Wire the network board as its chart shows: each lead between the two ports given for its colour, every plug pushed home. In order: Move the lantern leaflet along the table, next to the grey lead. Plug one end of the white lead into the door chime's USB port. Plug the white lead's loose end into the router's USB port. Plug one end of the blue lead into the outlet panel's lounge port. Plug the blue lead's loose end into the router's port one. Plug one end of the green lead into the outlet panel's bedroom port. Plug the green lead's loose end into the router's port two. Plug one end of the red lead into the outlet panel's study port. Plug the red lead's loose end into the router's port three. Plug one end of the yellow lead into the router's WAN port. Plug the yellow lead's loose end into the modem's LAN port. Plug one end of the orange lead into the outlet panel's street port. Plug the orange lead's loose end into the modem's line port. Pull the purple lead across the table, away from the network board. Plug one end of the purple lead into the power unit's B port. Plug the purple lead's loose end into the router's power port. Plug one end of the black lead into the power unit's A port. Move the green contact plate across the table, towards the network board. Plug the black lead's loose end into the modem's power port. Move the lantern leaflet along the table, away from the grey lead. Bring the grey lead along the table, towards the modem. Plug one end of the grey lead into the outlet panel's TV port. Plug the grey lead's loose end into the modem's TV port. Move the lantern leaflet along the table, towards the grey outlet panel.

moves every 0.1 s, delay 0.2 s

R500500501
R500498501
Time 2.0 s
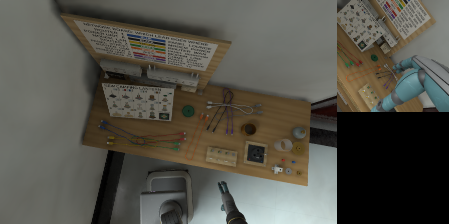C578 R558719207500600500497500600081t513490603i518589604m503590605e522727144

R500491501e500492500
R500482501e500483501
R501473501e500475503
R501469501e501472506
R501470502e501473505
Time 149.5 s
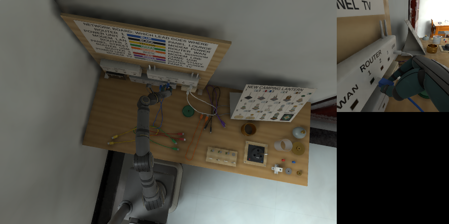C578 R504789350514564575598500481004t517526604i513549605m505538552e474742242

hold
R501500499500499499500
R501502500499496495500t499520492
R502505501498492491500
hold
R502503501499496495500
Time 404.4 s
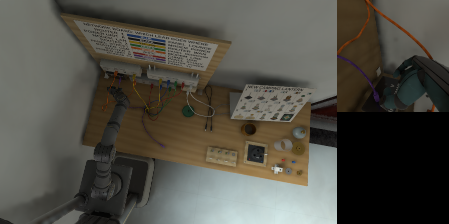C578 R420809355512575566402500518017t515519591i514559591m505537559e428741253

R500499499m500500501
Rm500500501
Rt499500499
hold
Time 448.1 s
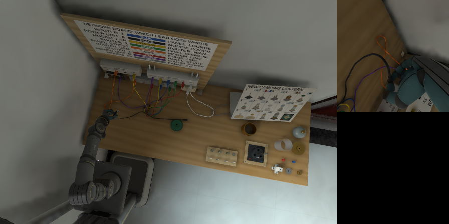C578 R425798312566568532433533567002t514528590i517548592m506538553e414718213

R506501520499475497500
R506503523499474497500
R507507528499474497500
R507512535499476498500
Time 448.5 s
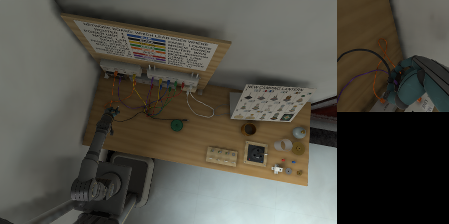C578 R427798318557567548419537545001t513529590i518548592m506538553e416719217

R508520545500482498500
R505528553500488499500
R496532557t503508497
R483532557
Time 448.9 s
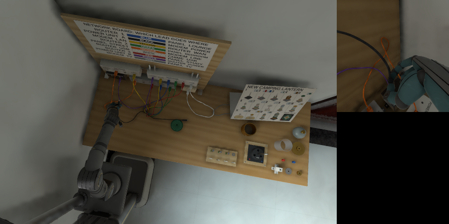C578 R429802329544566560411540521001t513529590i518548592m506538553e421722229

R467527553
R455524548
R452524546t502509496
R456526545
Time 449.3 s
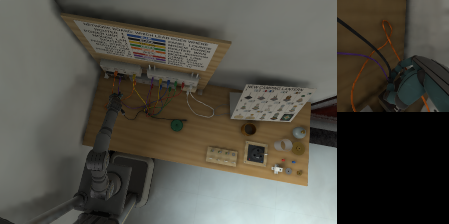C578 R425812348541567562410540517002t514529590i518548592m506538553e423734247

R472523545
R487516542
R497508529
hold
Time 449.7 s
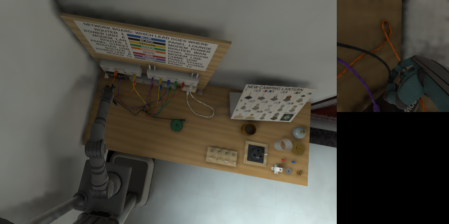C578 R411820363541567562410540517001t513529590i518548592m506538553e415747259

hold
Rt502507497i499493496
Rt502504498i498495497
R501499501
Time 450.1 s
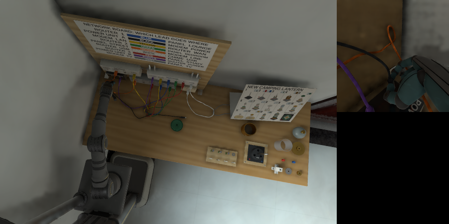C578 R410823370541566562410540517001t513529590i518548592m506538553e414756264

hold
Rm500500501
hold
hold
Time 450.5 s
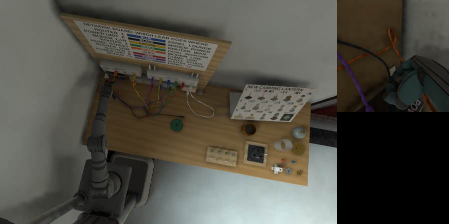C578 R410823370541566563410540517003t514528590i515548592m506538553e414756264

R499500502500503500500
R498501504500506500500
R498501504500506500500
hold
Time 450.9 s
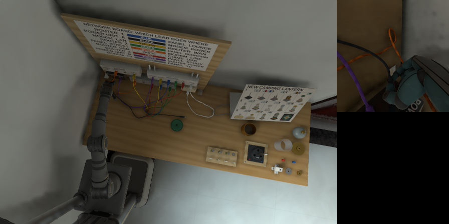C578 R410823371542566562410540518003t515528590i515548592m506538553e414756264

R500499501
hold
hold
hold
hold
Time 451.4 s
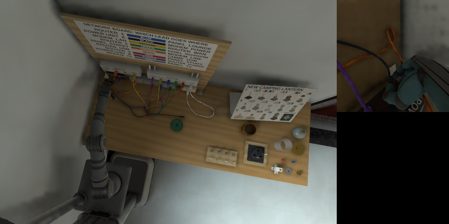C578 R410823372545566560411540522003t515528590i515548592m506538553e412758265

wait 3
R500499501
R500499503
R501499504
R501499504
R502499504
R501498503
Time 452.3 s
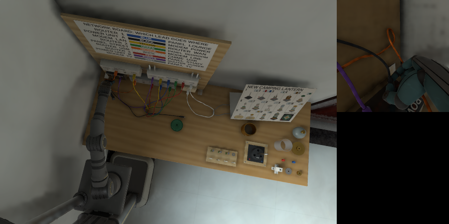C578 R410823373545566560411540522003t515528590i515548592m506538553e412759265

R501497504
R502497504t500506498i501494497
Rt500507498i501493497
Rt500508497i501492496m500500499
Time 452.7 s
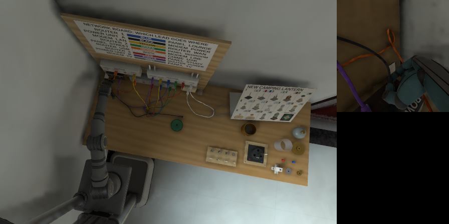C578 R410822373545566560411541522003t515528590i515548592m506538553e412760266

Rt500509496
R501499501t500510496i502490495
Rt500510495
hold
Rt501516491i503485490m500500501
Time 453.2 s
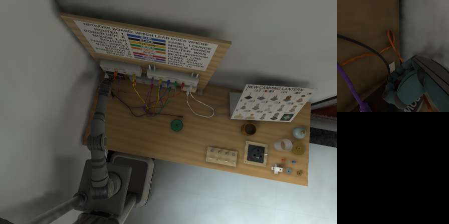C578 R410822374545566560411541522002t515528590i515548592m506538553e412761266

Rt502523485i505479483
R502499502t503524484
R502499503i505478482
R503499505m500500499
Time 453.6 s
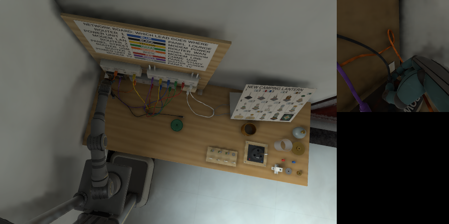C578 R410822374545566560411541522002t516528591i516548592m506537553e412761266

R504499506
R505500507
R506500507
R506500508
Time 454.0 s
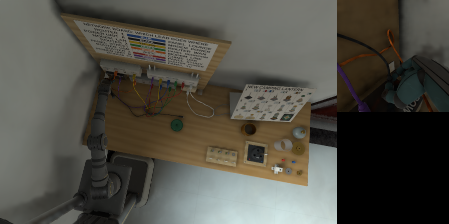C578 R410822375545566560411541522002t517528591i516548592m506537553e412762267

R507500509
R507500509
hold
hold
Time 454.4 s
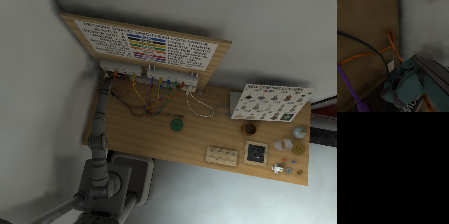C578 R410822375545567560411540521002t519528591i516547591m506537552e412765268

hold
hold
R505499503
R505498501
